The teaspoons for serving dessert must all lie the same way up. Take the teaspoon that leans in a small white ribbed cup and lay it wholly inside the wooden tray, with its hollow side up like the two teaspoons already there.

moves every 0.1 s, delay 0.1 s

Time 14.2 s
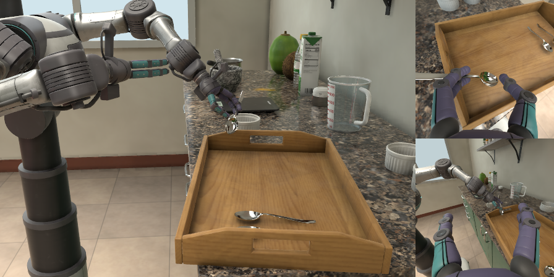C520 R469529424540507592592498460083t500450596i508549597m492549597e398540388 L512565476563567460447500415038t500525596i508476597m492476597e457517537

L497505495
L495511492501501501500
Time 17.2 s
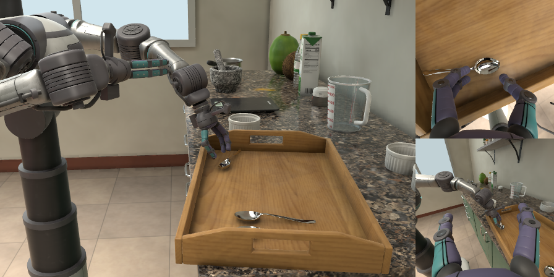C520 R469529424540507592592498460083t500450596i508549597m492549597e398540388 L505584467537589474444500417038t500525596i508476597m492476597e454531519

L499495500
hold
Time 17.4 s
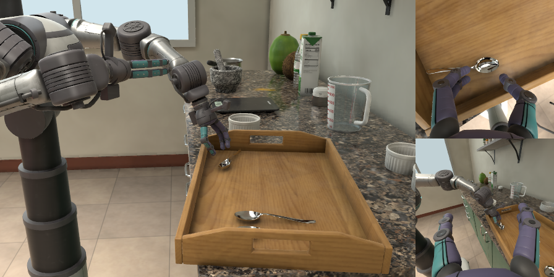C520 R469529424540507592592498460083t500450596i508549597m492549597e398540388 L505583467537589474444500417038t500525596i508476597m492476597e454530520

hold
hold
L497494502499500499500
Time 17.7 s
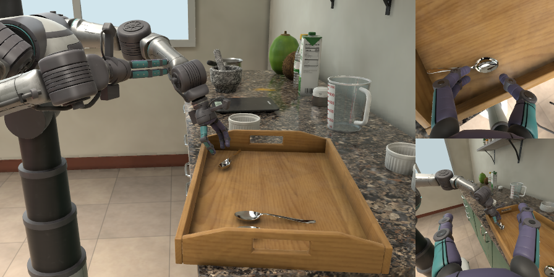C520 R469529424540507592592498460083t500450596i508549597m492549597e398540388 L505583467537589474444500417038t500525596i508476597m492476597e454530520

L494487504
L491477507499500498500
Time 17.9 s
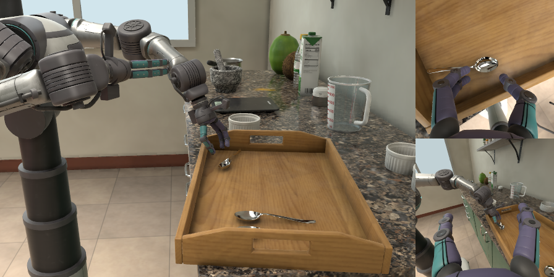C520 R469529424540507592592498460083t500450596i508549597m492549597e398540388 L504581468538589474444500417038t500525596i508476597m492476597e455527523

L488469508498500497500
L486465509498500496500
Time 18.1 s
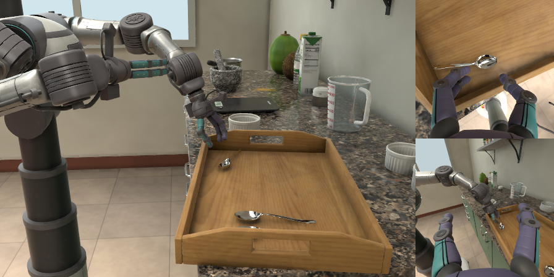C520 R469529424540507592592498460083t500450596i508549597m492549597e398540388 L502577469539588473444500417038t500525596i508476597m492476597e456524525

L486466509498500496500
L489475507498500498500
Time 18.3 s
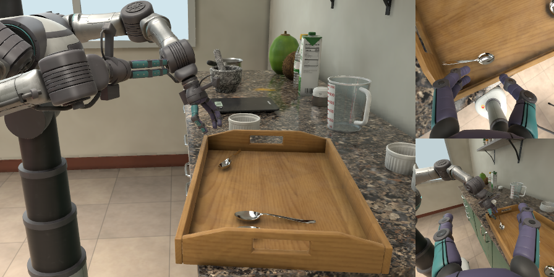C520 R469529424540507592592498460083t500450596i508549597m492549597e398540388 L499569471542586472444500417038t500525596i508476597m492476597e456517530

L493484504499500499500
L497492502
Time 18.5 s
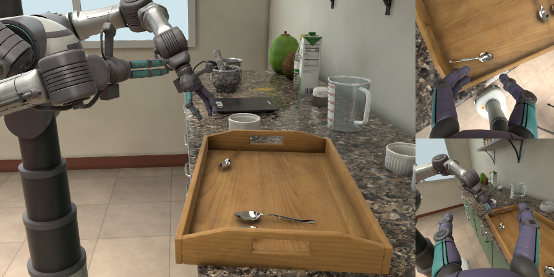C520 R469529424540507592592498460083t500450596i508549597m492549597e398540388 L497563472543585470444500417038t500525596i508476597m492476597e456512534

hold
hold
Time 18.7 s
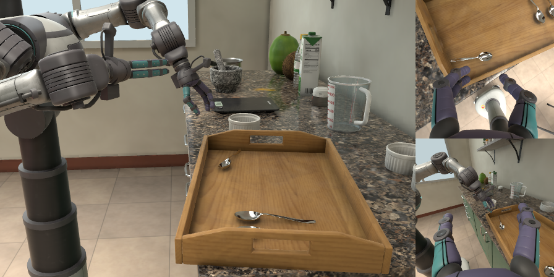C520 R469529424540507592592498460083t500450596i508549597m492549597e398540388 L496561473544585470444500417038t500525596i508476597m492476597e455510535

hold
hold
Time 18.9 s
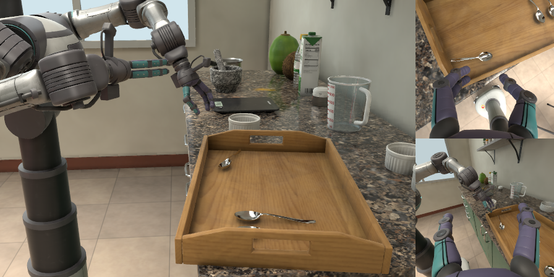C520 R469529424540507592592498460083t500450596i508549597m492549597e398540388 L496561473544585470444500417038t500525596i508476597m492476597e455510535

hold
hold
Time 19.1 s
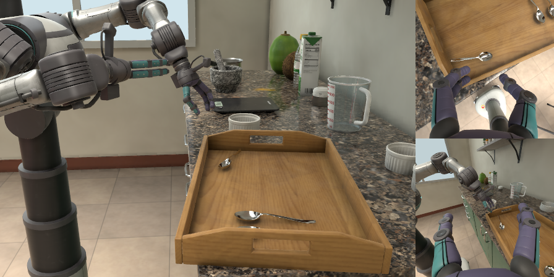C520 R469529424540507592592498460083t500450596i508549597m492549597e398540388 L496561473544585470444500417038t500525596i508476597m492476597e455510535

hold
hold
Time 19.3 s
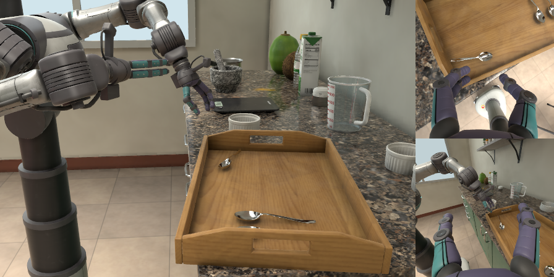C520 R469529424540507592592498460083t500450596i508549597m492549597e398540388 L496561473544585470444500417038t500525596i508476597m492476597e455510535

hold
hold
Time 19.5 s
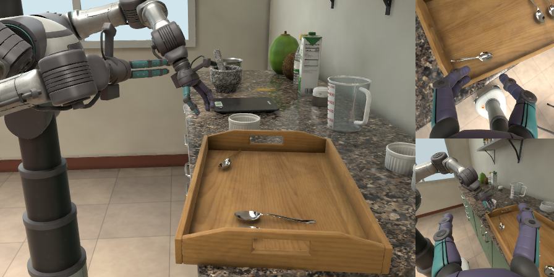C520 R469529424540507592592498460083t500450596i508549597m492549597e398540388 L496561473544585470444500417038t500525596i508476597m492476597e455510535

done
